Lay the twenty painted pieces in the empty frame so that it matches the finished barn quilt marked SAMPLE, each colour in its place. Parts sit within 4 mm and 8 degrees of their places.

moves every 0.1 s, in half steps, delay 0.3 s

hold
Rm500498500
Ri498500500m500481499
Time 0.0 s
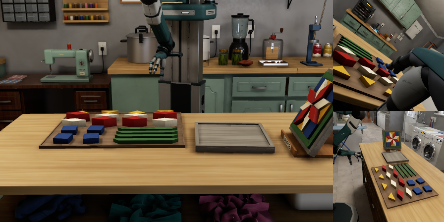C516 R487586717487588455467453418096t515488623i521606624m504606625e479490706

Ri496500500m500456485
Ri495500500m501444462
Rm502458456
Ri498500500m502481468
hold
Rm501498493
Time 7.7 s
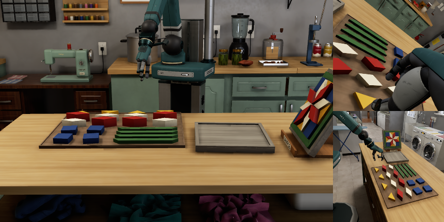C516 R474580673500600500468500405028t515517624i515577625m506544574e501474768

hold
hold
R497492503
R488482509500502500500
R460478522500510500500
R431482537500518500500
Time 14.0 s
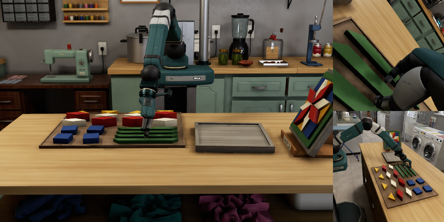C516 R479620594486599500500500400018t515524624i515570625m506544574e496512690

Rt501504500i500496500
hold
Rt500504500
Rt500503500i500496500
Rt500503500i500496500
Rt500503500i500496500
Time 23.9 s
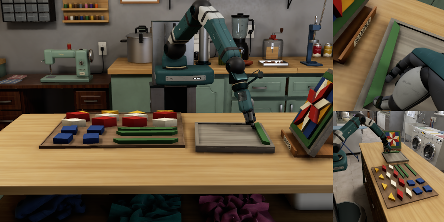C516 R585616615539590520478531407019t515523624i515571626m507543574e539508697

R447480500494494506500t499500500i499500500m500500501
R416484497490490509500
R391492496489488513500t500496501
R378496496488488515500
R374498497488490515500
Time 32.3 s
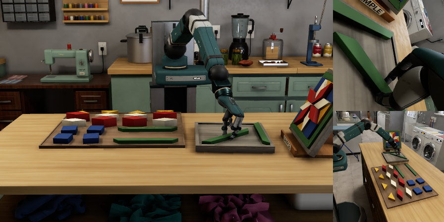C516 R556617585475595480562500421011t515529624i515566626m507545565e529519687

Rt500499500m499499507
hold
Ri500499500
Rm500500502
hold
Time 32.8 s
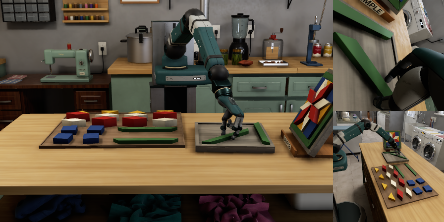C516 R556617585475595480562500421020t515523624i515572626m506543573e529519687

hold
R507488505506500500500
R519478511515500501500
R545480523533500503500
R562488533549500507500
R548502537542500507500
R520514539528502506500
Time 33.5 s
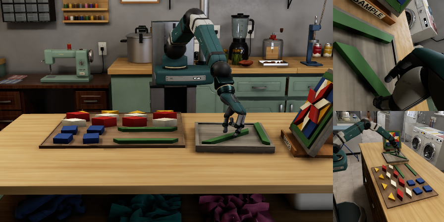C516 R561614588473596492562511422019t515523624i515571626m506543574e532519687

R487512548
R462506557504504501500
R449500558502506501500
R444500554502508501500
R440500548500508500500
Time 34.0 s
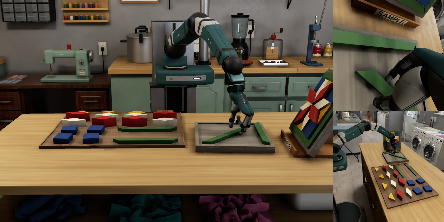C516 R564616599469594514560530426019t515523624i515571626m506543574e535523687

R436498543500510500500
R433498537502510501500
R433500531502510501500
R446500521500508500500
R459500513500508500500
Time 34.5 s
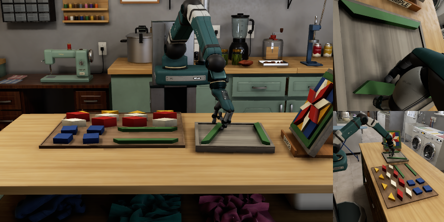C516 R548616613471594516554530421019t515523624i515571626m506543574e528507694

R470500506
R477500504502504501500
R484500503
R491500501
R496500501
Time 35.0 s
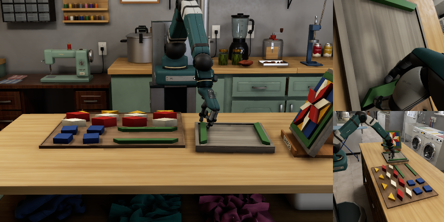C516 R536616617472594519548531418019t515523624i515571626m506543574e522502697

hold
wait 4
R498500499
Ri500499499
hold
hold
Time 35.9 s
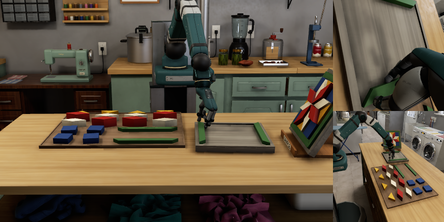C516 R535616617472594519548531418019t515523624i515571626m506543574e521502697

Ri499500500
hold
Rt500502500
R500494500t500506499i500496500m500500498
R499488497501504498500t500507499i501495499m500500497
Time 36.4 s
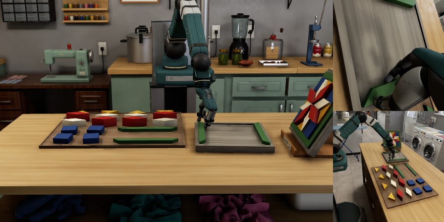C516 R535616617472594519548531418019t515523624i515571625m506543574e521502697

R491480497506518496500t500506499i501494499m500500497
R481474495510536491500t500497500i500501500m500500502
R466476494516558487500t500495501m500500502
R452484491521576484500m500500502
R448496492525586484500i499503501
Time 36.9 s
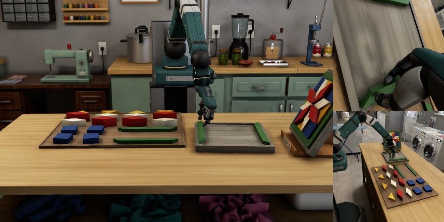C516 R534612617478594526537532413011t515529624i516568625m506543572e520501698

R450502492524590485500i499503501
R451504495524590487500i498504501
R450506497522590491500i499503501
R452502497522588493500i500499500
R454502498522588497500
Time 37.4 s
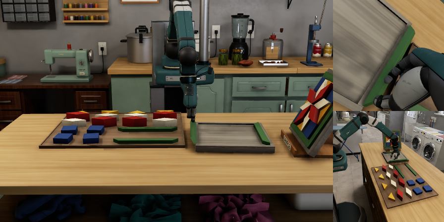C516 R523609616521586546473550418018t515524625i515570626m506543574e513505693

R456500499523590500500
R457502501523590502500
R459500502523588506500
R461500503524588509500
R463500502525588513500
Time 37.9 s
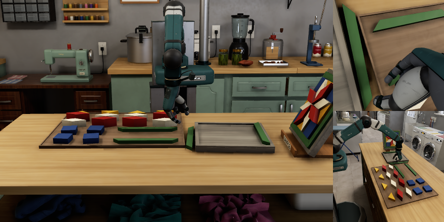C516 R513609615554578531428562469018t515524625i515570626m506543574e508510690

R463500502526586516500
R466498500527586520500
R467498498525584524500
R467500498526582527500
R468502499530582530500
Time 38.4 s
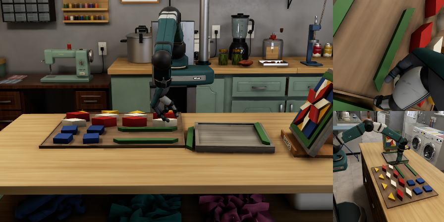C516 R502609614558581500428551546018t515524625i515570626m506543574e503516686

R472508496529578532500
R472512494526568533500
R481514495520550526500
R488512498513532517500
R494508498505514508500
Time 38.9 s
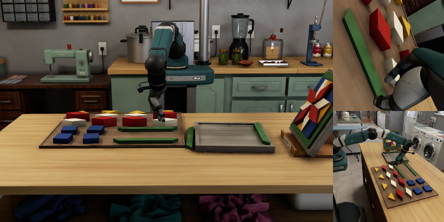C516 R491611613524597490479515597018t515524625i515570626m506543574e499537678

R498504499501504503500
hold
hold
R490504505500502500500
R478510509503504499500
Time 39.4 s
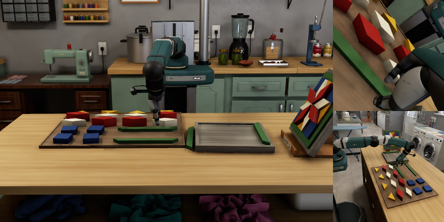C516 R489612612514599493493508599018t515524625i515570626m506543574e499548676

R464516517504506499500
R456524522504508499500
R463526519503508499500
R479528511503504499500
R492522504
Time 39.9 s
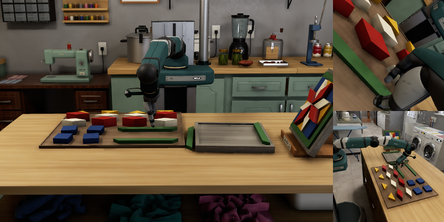C516 R483615615514599494497506600018t515524625i515570626m506543574e496548677

R500512500
R502504501
R502502501
hold
hold
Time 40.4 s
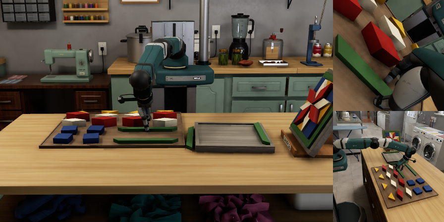C516 R479621617515599495500505600018t515524625i515570626m506543574e493550677

Rt500506500i500494500
hold
Rt500506500i500494500
Rt500505500i501494500
Rt500501499i500497499
Rt500505498i501493498m500500499
Rt501507498i501493498m500500497
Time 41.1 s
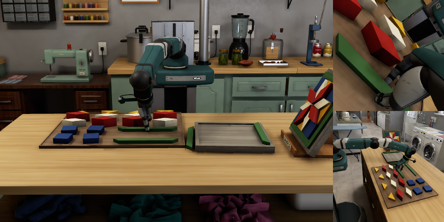C516 R479621617515599495500505600010t515529625i515565626m506543574e493550677

Ri501493498
Rm500500497
Rt500507498m500500497
Rm500500497
R500498500
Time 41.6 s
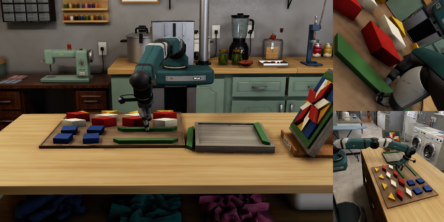C516 R479621617515599495500505600009t516529624i516563625m506543571e493550677

R500490500m500500497
R500476500
R500456500
R503438497498498499500m500501498
R516428491490484492500
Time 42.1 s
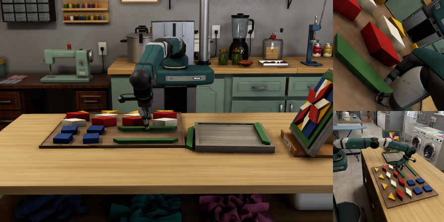C516 R479619617515599495500505600009t515529624i516563625m506544567e493549677

R532426482481468487500
R550436469471450479500
R564452457465432474500
R571472451462422476500
R573488450461418479500
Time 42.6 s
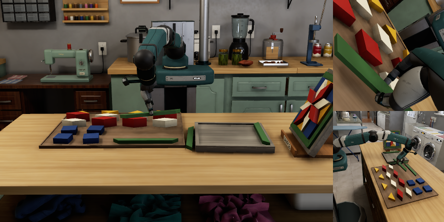C516 R484602614523597488484516597009t515529624i515563625m506545565e495536679

R572498448462418482500
R573500446462416486500
R576502444461414490500
R577502445462414495500
R578500443462414499500
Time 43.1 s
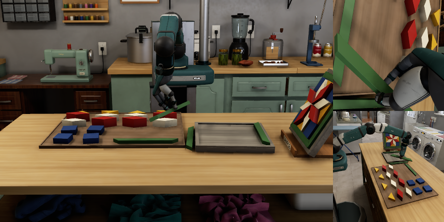C516 R506597600553584487431552551009t515530624i515563625m506545565e504522683

R579500441463414503500
R581498442461414507500
R584498445462416512500
R586498446460418515500
R587500447459418519500
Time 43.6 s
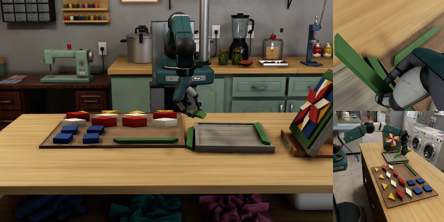C516 R529597585556582509427555460009t515530624i515563625m506545565e514523683

R587506449459420524500t502507499
R584514452461426526500
R572524460467440522500
R553532470472456518500
R530530483484476509500
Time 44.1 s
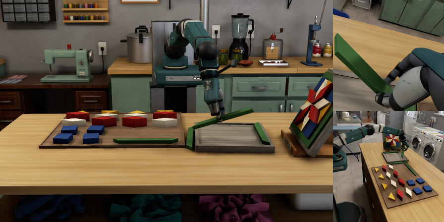C516 R549597573533594513469523408009t516529624i515563625m506545565e522529681

R513524494492492504500
hold
hold
R500500500
hold
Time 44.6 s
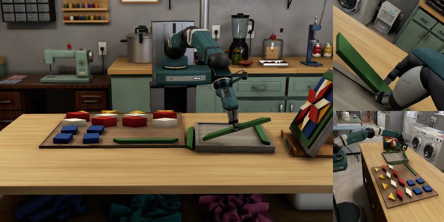C516 R558604567519598504495505400009t516529625i515563625m506545565e527537679

hold
R498502499500498500500
R498506499501498503500
R498516499501498503500
R499526497t500507498
R499532497
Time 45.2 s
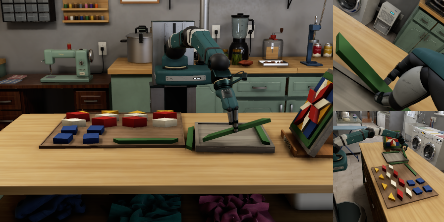C516 R558605567519598504495505400009t516529625i515563625m506545565e527538679

R498536499
R499534502
R499528502
R500516500
R500506500
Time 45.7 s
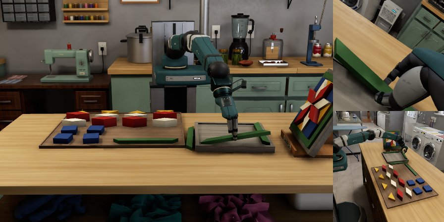C516 R558613567518598505496505400009t516529624i515563625m506545565e527542678

R501502504
R501500509
R501502509
R501506504
R501502498
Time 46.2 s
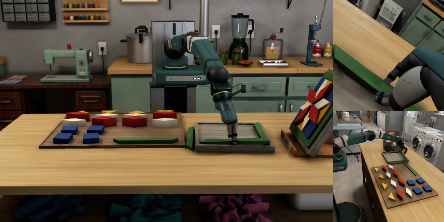C516 R558616568518598504496505400009t516529624i515563625m506545565e528542678

R499500496
R499500496
hold
hold
Rt500505499i501495499
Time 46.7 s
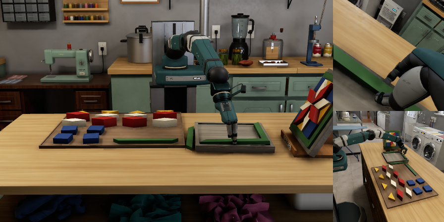C516 R558616568518598504496505400009t516529624i515563625m506545565e528542678

Rt500502500i500498500
Rt500499500i500501500
Rt500497500i500503500
Rt500495500i500505500
Rt500495500i500507500m500499503
Rt500497500i500507500m500498504
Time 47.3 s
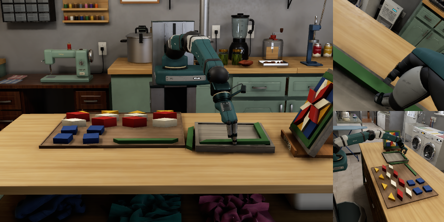C516 R558616568518598504496505400012t516527625i516564625m506545565e528542678

Ri499505500m500499507
Ri499504500m500500506
Rt499501500m500501505
Ri500501500m500500502
Ri500498500m500500502
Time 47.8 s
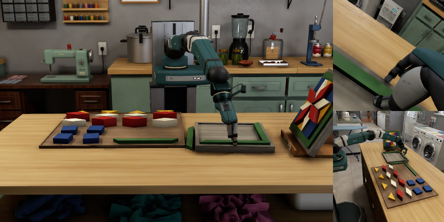C516 R558616568518598504496505400018t516523625i515571625m506543570e528542678

Ri500497500
R500498500
R494492500499498502500i500498500
R482484504i500498500
R452478510498498506500
R419478517497496509500
R389486524497496514500
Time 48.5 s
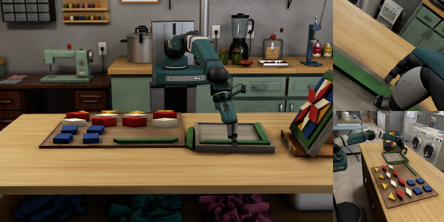C516 R557616567518598504496505400018t515524625i515571625m507543574e527542678

R371496526496496516500
R364500527496496516500
R364500527498496516500
R364500527499496519500
R364500527499496519500
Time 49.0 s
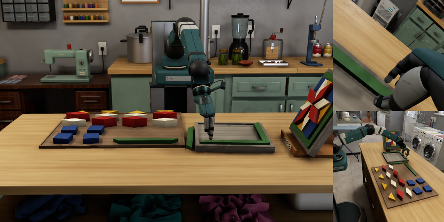C516 R530612573507600501499501400017t515524625i515570625m507543574e515523682

R371498526500498517500
R386500522499498515500
R417500517500498511500
R447500511502500507500
R473500505
